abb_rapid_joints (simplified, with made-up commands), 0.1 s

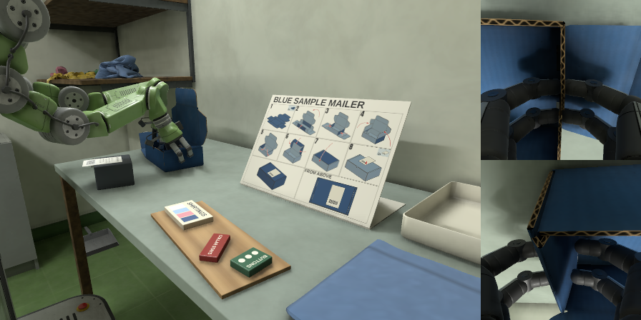R joints -22 -23 65 63 17 -104 -30, 531 -86 832, 40 -12 -91, 13 99 -8, 24, tips 19 -18 127, 18 22 130, -18 18 128, -18 -16 127. L joints -6 -3 65 38 137 125 48, 545 144 825, 1 -1 -100, 8 100 -1, 0, tips 18 8 129, 18 -6 129, -18 -7 130, -18 7 130. Torso joints 684. Base. Camera 27 -1114 1141, 57 78 -27, 80 -60 -2
T_ROB_R: MoveAbsJ [-22.4,-23.3,65.3,63.4,16.9,-103.7,-30.2], v10, fine, tool0;
T_ROB_R: g_MoveTo 23.8;
T_ROB_R: Set_thumb [18.7,-18.0,127.1];
T_ROB_R: Set_index [18.4,21.9,129.6];
T_ROB_R: Set_middle [-18.4,18.1,127.9];
T_ROB_R: Set_ring [-18.4,-16.2,127.1];
T_ROB_L: MoveAbsJ [-6.3,-2.7,65.1,38.3,136.7,124.7,48.1], v10, fine, tool0;
T_ROB_L: g_MoveTo 0.0;
T_ROB_L: Set_thumb [18.5,8.2,129.1];
T_ROB_L: Set_index [18.4,-6.1,129.4];
T_ROB_L: Set_middle [-18.4,-7.5,130.0];
T_ROB_L: Set_ring [-18.4,6.9,130.0];
Set_torso [683.7];
Set_base [0.0,0.0,0.0];

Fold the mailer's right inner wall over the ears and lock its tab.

T_ROB_R: MoveAbsJ [-26.6,-27.5,63.5,70.0,4.4,-96.9,-29.5], v300, fine, tool0;
T_ROB_R: g_MoveTo 21.3;
T_ROB_R: Set_thumb [18.7,-17.9,127.1];
T_ROB_R: Set_index [18.4,18.9,128.6];
T_ROB_R: Set_middle [-18.4,17.6,128.1];
T_ROB_R: Set_ring [-18.4,-16.1,127.1];
T_ROB_L: MoveAbsJ [-6.2,-2.5,64.7,38.1,136.8,124.4,48.1], v30, fine, tool0;
T_ROB_L: Set_thumb [18.4,-4.4,120.6];
T_ROB_L: Set_index [18.4,14.9,113.4];
T_ROB_L: Set_middle [-18.4,13.6,114.5];
T_ROB_L: Set_ring [-18.4,-14.8,114.5];
Set_base [0.0,-0.1,0.0];
